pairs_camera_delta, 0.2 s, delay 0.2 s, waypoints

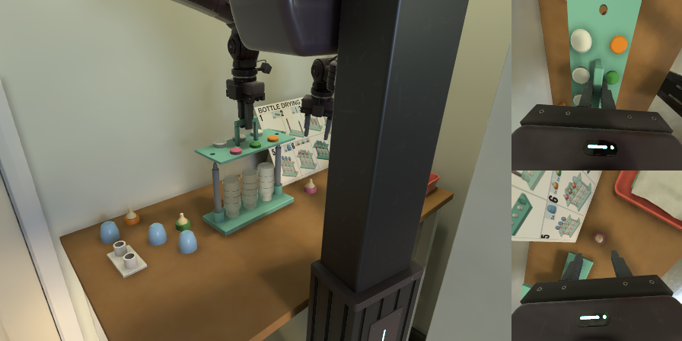R 198 -119 1091, -3 85 53, 94 21 -28, 53. L -28 -131 946, 1 91 42, 67 30 -68, 14. Base. Camera 556, -1 -91 -41

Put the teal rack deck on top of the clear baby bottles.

R: position x=+0 y=+0 z=+0 rotation rx=+0.3 ry=-0.2 rz=-0.2 | L: position x=+6 y=+8 z=-3 rotation rx=-0.1 ry=+0.1 rz=+0.0 grip=-14 | base forward=+0 left=+0 turn_left=+0.0
